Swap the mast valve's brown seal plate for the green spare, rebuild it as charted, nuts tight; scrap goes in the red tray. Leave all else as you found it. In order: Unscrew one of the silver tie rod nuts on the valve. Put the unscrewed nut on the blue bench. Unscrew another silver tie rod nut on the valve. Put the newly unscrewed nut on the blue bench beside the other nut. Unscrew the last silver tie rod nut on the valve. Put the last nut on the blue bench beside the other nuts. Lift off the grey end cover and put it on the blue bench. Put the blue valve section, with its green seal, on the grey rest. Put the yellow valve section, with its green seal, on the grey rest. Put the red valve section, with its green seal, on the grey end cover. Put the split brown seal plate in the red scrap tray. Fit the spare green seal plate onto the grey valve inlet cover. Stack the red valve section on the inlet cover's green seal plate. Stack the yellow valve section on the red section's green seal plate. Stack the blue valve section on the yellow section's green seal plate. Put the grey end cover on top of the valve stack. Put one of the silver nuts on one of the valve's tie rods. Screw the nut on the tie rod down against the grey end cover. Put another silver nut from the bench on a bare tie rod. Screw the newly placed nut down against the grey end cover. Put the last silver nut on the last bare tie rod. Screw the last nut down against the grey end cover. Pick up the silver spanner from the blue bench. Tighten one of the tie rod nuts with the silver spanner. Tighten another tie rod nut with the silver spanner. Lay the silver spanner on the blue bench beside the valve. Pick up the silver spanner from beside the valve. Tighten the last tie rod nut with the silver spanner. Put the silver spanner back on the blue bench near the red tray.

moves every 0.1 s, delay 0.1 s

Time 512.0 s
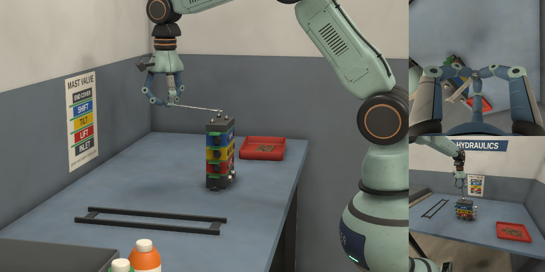C513 R474575652500600501466499594014t500482632i511505631m488508632e550493615

R499522499
R500519499
R500514500
R500508500
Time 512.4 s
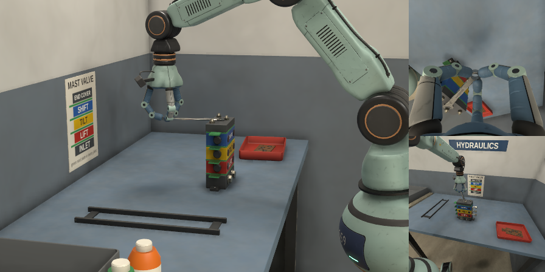C513 R473584652500600502465498594014t500482632i512504632m488508631e548495616

hold
hold
hold
R502500501500501501500
R504500503500502501500
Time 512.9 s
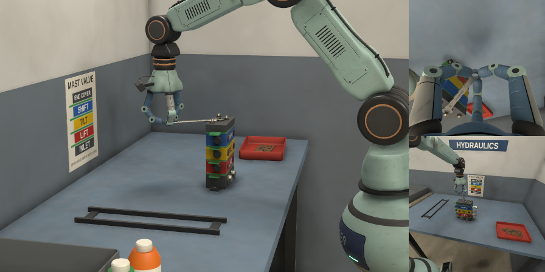C513 R473585652500600502465498594014t500482632i512504632m489508631e548495616

R504500503m508483488
R504500502499501500500
R504500501
R504500501500500500500
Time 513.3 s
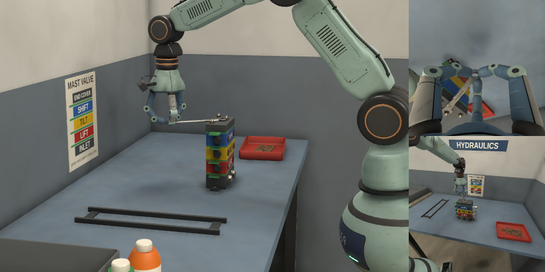C513 R475585653500600501467499595014t500482632i512504632m489508631e549494616

R502500501
hold
hold
R503500503500501501500
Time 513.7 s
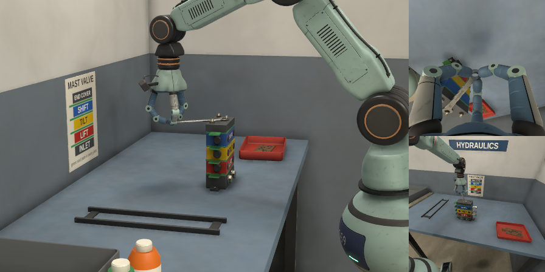C513 R476585653500600502467498594014t500482632i512504632m488508631e549494616

R505500507500503501500
R502500515500510500500i491495493
R499501525500518500500
R499501534500525500500
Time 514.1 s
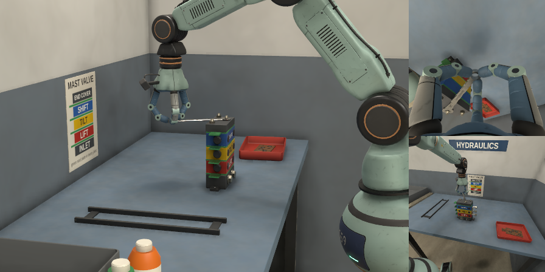C513 R476585659500600502482498598014t500482632i512504632m489508631e549495619

R502500541500530500500
R508500543500532501500
R513501542500533501500
R515500535500528500500
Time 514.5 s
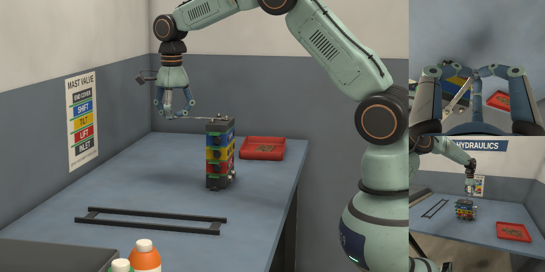C513 R478585677501600501528499596014t500482632i512504632m489508631e546500628

R515500528501523500500
R514500521501518500500i490495493m507483489
R513500516500514500500
R508501509500508500500
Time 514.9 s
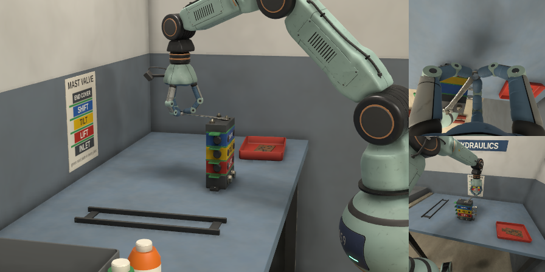C513 R483585687501600501554499584014t500482632i512504632m489508631e547501633

hold
hold
hold
R498500495500496500500
R494500492500492500500
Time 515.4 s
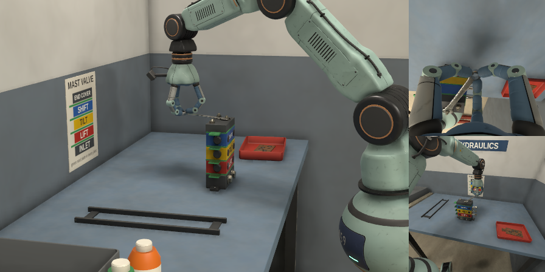C513 R484585688501600501556499583014t500482632i512504632m489508631e547502633

R491500494500494500500
R489499500
R489495503501499501500
R490488503
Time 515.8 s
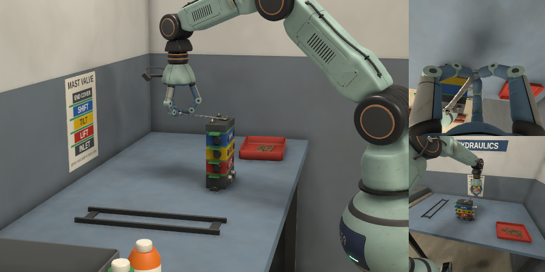C513 R480584686502600501550498587014t500482632i512504632m488508631e545504633

R494479502
R498473501
R500472500
R499477497500498500500
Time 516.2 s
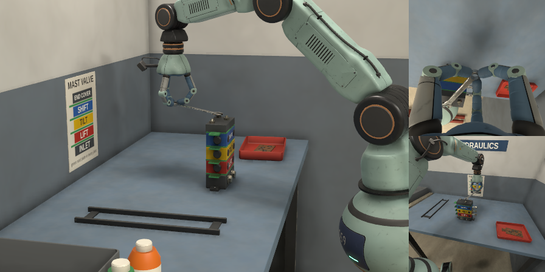C513 R477575687501600502549498587014t500482632i511505631m488507631e546503633

R495484484500489500500
R492492469499478500500
R490497458499471499500t500516487m508484489
R490500453500467499500
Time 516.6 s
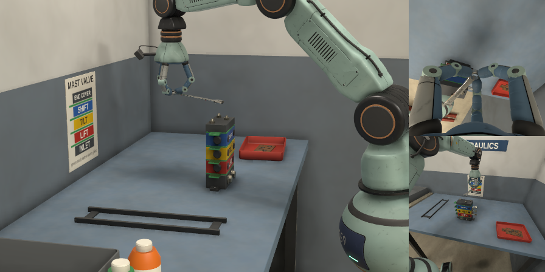C513 R475569677500600501528499596014t500482632i511505631m488507631e547499627

R496501453500467500500
R502501453499467500500
R506500455499468500500
R508500459500470500500
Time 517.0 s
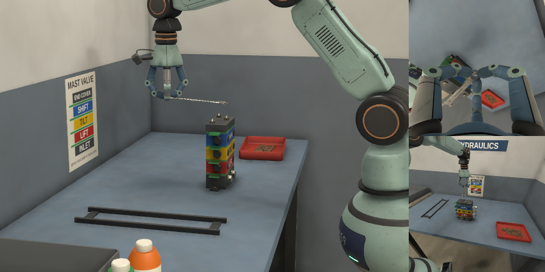C513 R475569657500600502478498597014t500482632i511505631m487508632e552492615

R507499469500478500500
R504499480499486499500
R502500490499493499500
hold
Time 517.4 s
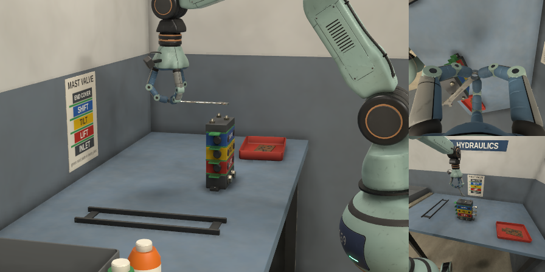C513 R477569645499600502450498586014t500482632i511505631m487508632e556488611

hold
hold
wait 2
R499500501
hold
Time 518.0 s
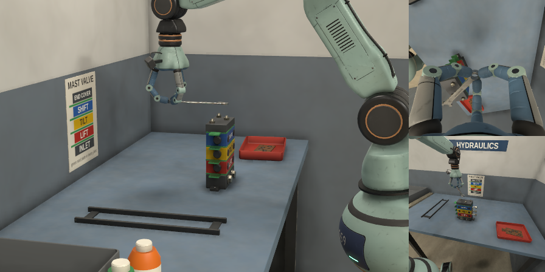C513 R477569645499600501450499586014t500482632i511505631m487508632e556489611

hold
hold
R500505499501498500500
R500512498501497500500
R500517498501497500500i492494494m509484488
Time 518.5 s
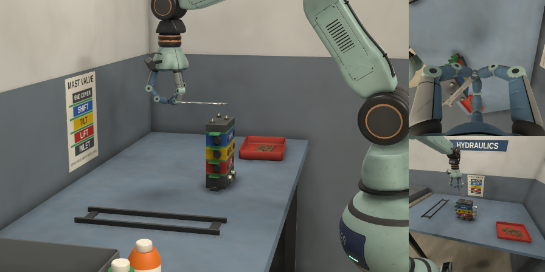C513 R477571644499600502448498585014t500482632i511505631m487508632e555489611

R499520499501497501500
R499522499
R500520499500499500500
R500517499
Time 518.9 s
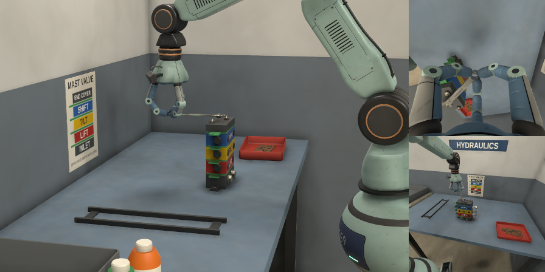C513 R477580644498600503445497584014t500482632i511505631m488508632e554490611

R500513499
R500507500
hold
R500500500
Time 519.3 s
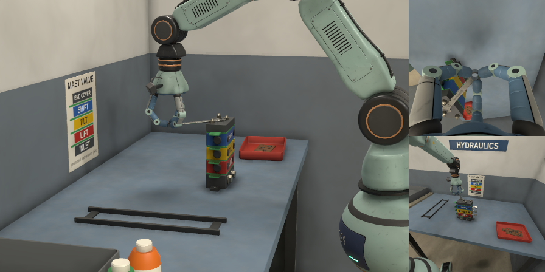C513 R477585644499600503445497583014t500482632i512505632m488508631e552491611

hold
hold
R502500502
R503500503
R503500503
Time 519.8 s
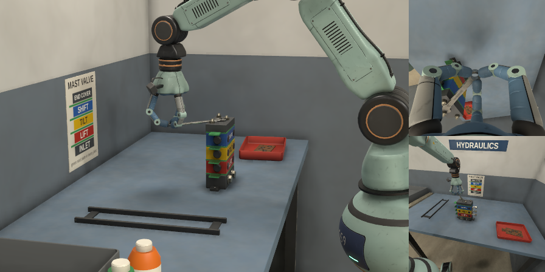C513 R478585644499600503445497583014t500482632i512505632m488508631e553491611

R503500503
R504500503
R504501503
hold
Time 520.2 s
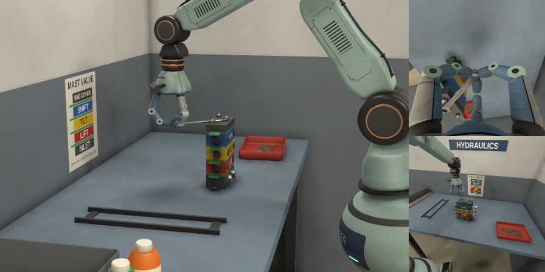C513 R479585645499600503445497583014t500482632i512505632m488508631e554490612

hold
R500500500
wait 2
R502500504500501500500
R504500509500504500500
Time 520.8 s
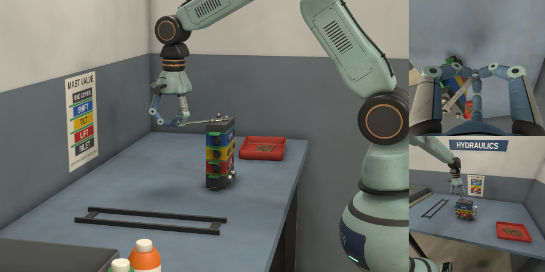C513 R479585646499600503446497584014t500482632i512505632m488508631e554490612

R499500518500512501500
R492500527500520501500
R492501533500525500500i491494493m508484490
R494501535500525500500
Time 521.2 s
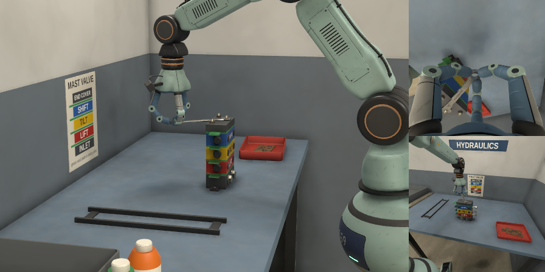C513 R477585656500600503470497595014t500482632i512504632m488507631e550494617

R498500536500525501500
R501500535500524501500
R503500530500521500500
R504500523501516500500
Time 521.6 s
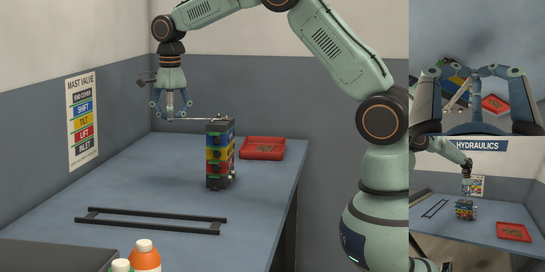C513 R476585669501600502504498600014t500481632i512503632m488507631e546498624

R503500514501509501500
R502500506
hold
hold
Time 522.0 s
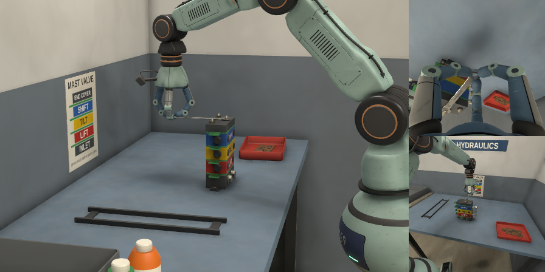C513 R477585673501600503512497599014t500481632i512503632m488507631e546499625

R503500509500506500500
R505500516500511500500
R505500513500508501500
R503500506
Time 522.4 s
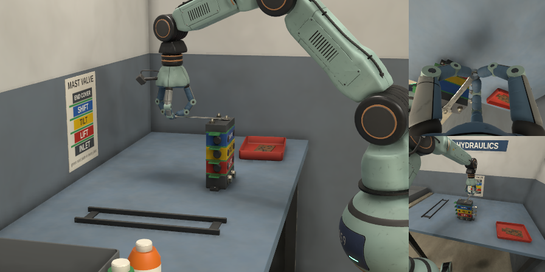C513 R478585676501600503522497598014t500481632i512503632m488506631e546500627

hold
hold
R504500509500506500500
R507500515500511500500
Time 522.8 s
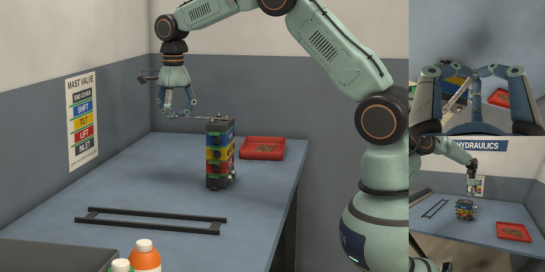C513 R478585677501600502526497597014t500481632i512503632m488506631e546500628

R506501512501508500500
R503500506
hold
hold
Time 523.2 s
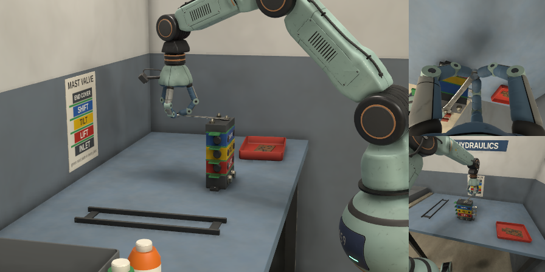C513 R479585680502600503532497595014t500481632i512503632m488507631e546501629

R505500508500505501500
R507500512500509501500
R506500510500507500500
hold
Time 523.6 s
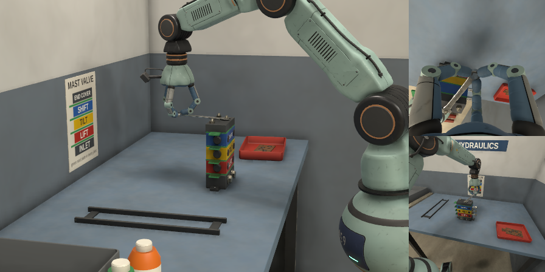C513 R481585683502600502541497591014t500481632i512503632m488506631e546501630

Rt500518486m507486491
hold
R502500503
R506500508500505500500
R509500512500510500500
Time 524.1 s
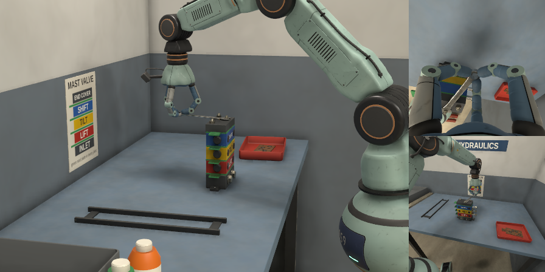C513 R481585684502600502542497591014t500481632i512503632m488506631e547501631

R508500510
hold
hold
R503500503
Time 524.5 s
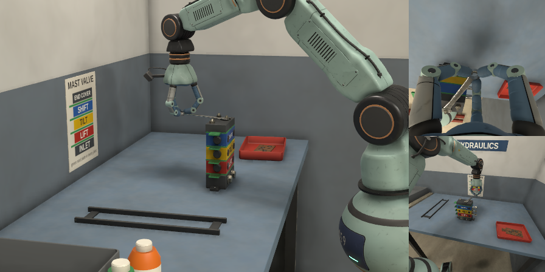C513 R482585686502600502549497587014t500481632i512503632m488506631e547501632

R503500504500501501500
R505500506500503501500
R506500508501504500500
R506501506501503500500
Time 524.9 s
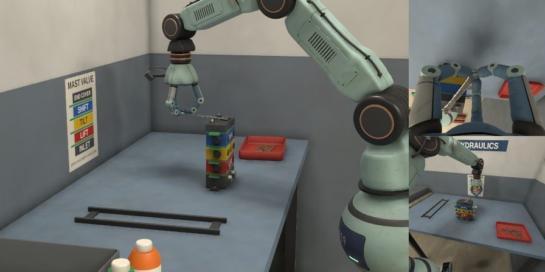C513 R483585687502600502552497585014t500481632i512503632m488506631e547501632

R504500504
R503500502500501500500
R502500502
hold
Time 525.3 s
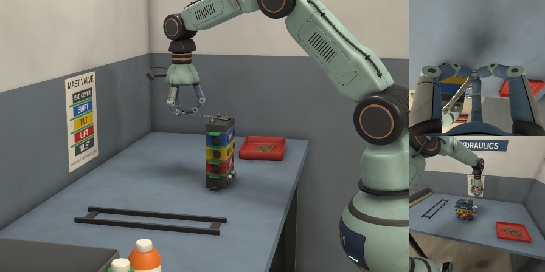C513 R484585688502600502553497585014t500481632i512503632m488506631e547501633

R501500501500499500500
R498500496500495500500
R494500492500491500500
R491500495500493500500
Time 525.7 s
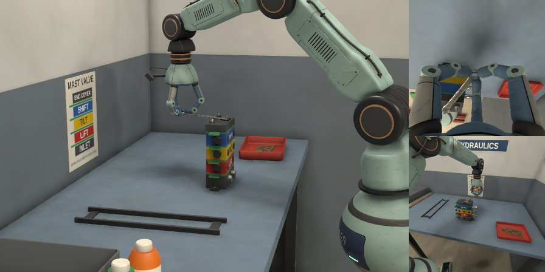C513 R483585686502600502547497588014t500481632i512504632m488507631e547501632

R489499500
R488495503
R490488503500500501500
R494479502
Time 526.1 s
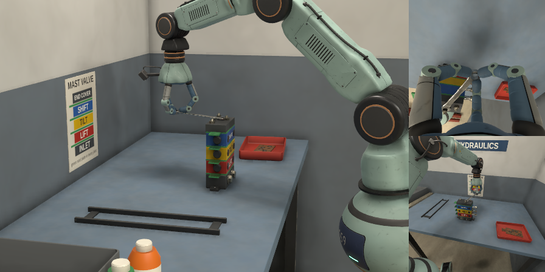C513 R478582687502600502545497589014t500481631i511504632m487507632e544504633

R497472501
R499472500
R499477497500498500500
R496485484500488500500
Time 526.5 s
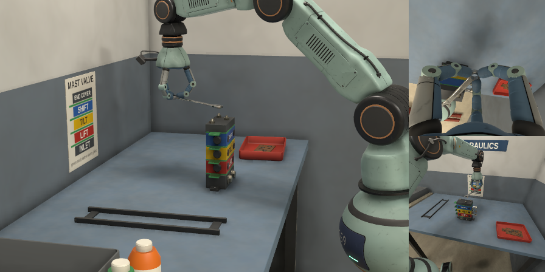C513 R477571686501600503544497590014t500481631i511504632m487507632e545503633

R492491468500478500500
R489497457500471500500
R490501454500468499500
R496501453500467499500
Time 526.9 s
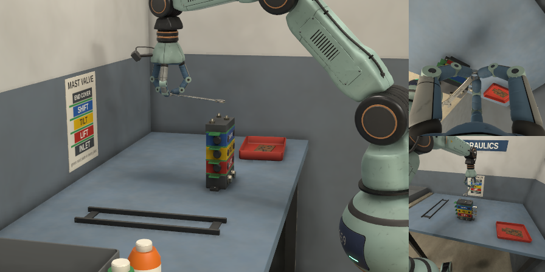C513 R473569669500600504504496600014t500482631i511504632m487507632e547497623

R503500453499467500500
R507499456499468500500
R509500459500471500500
R507500468500478500500
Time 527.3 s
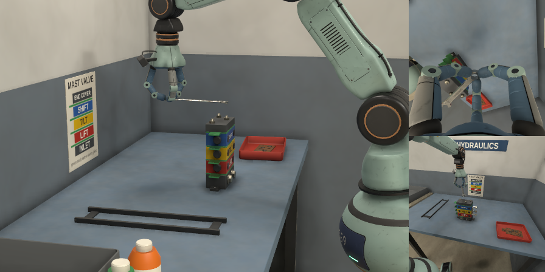C513 R476569649498600504457496590014t500482631i511504632m487507632e555490612

R505499481499486499500
R502500491499493499500
hold
hold
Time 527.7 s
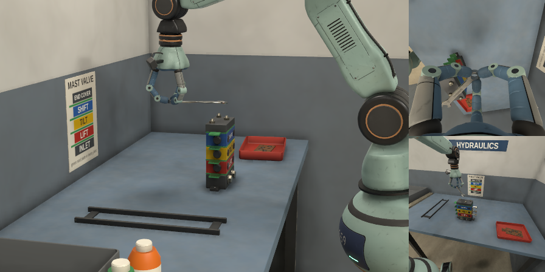C513 R477569644498600503446497584014t500482631i511504632m487507632e557488610

Ri493493493m509485489
R500500500
R500505499500499500500
R500512499500498500500
R499518499501498500500
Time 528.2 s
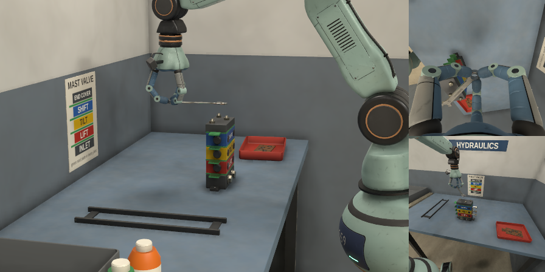C513 R477571644498600503445497583014t500482631i511504631m487507632e556488610

R499522499501498500500
R500521499
R500520499
R500516500
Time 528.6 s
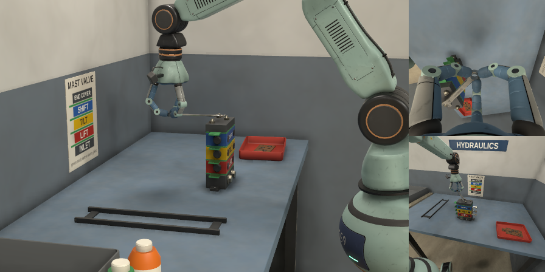C513 R477580644498600503443496582014t500482631i511504631m487507632e554490611

R500513500
R500507500
hold
hold
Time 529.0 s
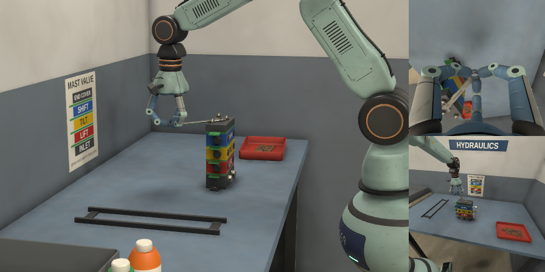C513 R477585644498600504443496582014t500481631i512504631m487507631e553490611

R502501501
R503501503500501500500
R504500504
R503500503
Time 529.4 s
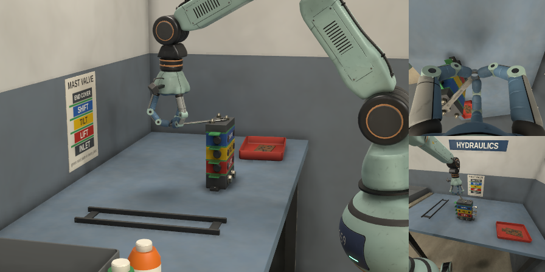C513 R478585645499600504444496583014t500481631i512504631m487507631e553490611

R503500503
R503500502
R502500501
hold
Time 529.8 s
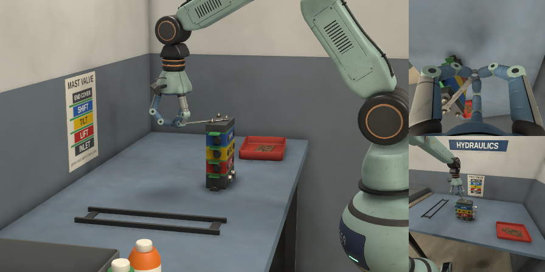C513 R479585645499600504444496583014t500481631i512504631m487507631e554490611

R500500501
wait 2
R502500504500501501500
R504500507500502501500
R502500507499503501500
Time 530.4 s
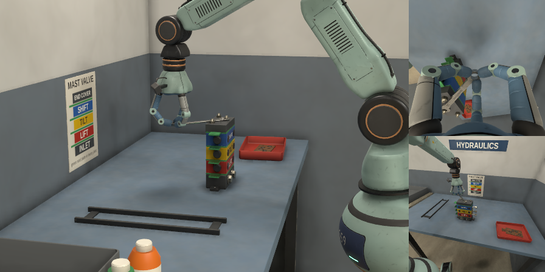C513 R480585647498600504445495583014t500481631i512504631m487507631e555489612

R499500507499504500500
R497501511500508500500
R496501514500511500500
R497500511500508500500
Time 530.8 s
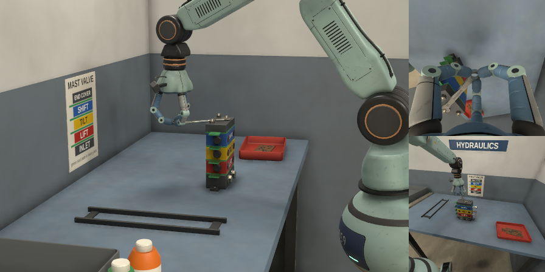C513 R479585650499600504453496588014t500481632i512503631m488507631e553491614

hold
hold
hold
R498501509500503501500
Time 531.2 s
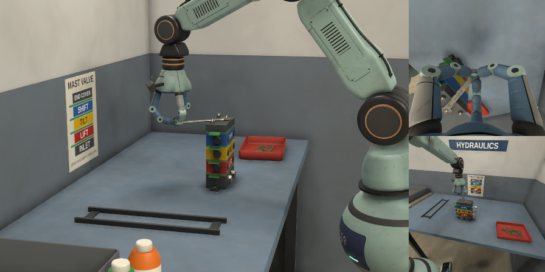C513 R479585651499600504458496590014t500481632i512503631m488506631e552491614

R497501513500506501500
hold
hold
R500500505
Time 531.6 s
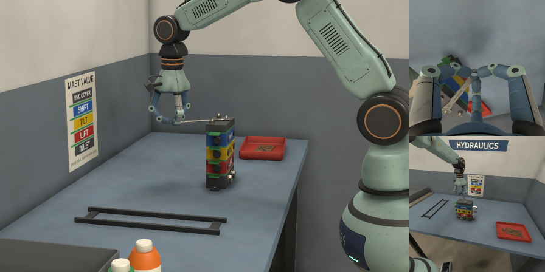C513 R478585653499600504462496593014t500480632i512503631m488506631e551492615

hold
R500500505500501500500
R499500509500504500500
R498500513501506500500
hold
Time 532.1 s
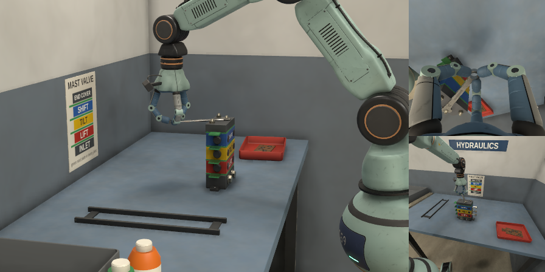C513 R477585655499600504468496594014t500480632i512502631m488506631e550493616

R500501507500501501500
hold
R500500505i492496494
R500500506500501500500
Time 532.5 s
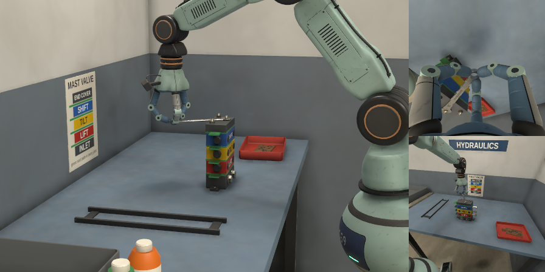C513 R477585656499600504468496595014t500480632i512502631m488506631e550493616

R499501510500504500500
R499501513500507500500
R499500511
R500500507
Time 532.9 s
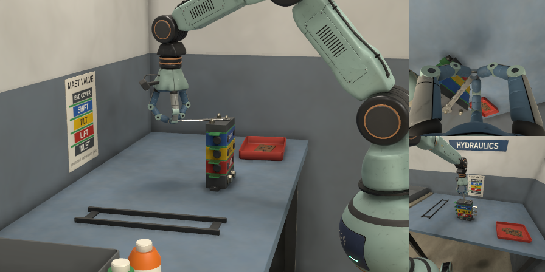C513 R477585658500600504475496597014t500480632i512503631m488506631e549494618

hold
hold
R500500510501504500500
R500500514501507500500
hold
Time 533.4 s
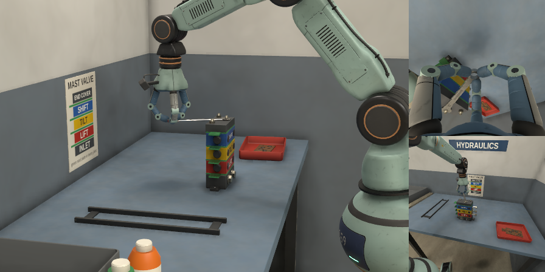C513 R477585659500600504479496598014t500480632i512502631m488506631e549495618

hold
hold
R501501509500503501500
R500501513500506501500
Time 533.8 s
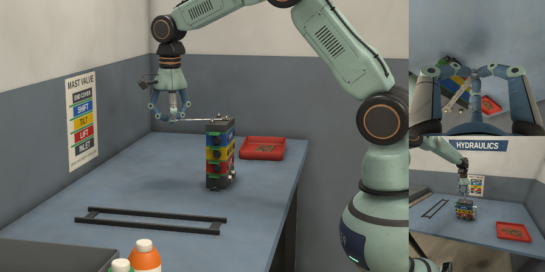C513 R476585661500600504482496598014t500480632i512502631m488506631e549495619

R500500511500504500500
Rm507487491
hold
R501500505
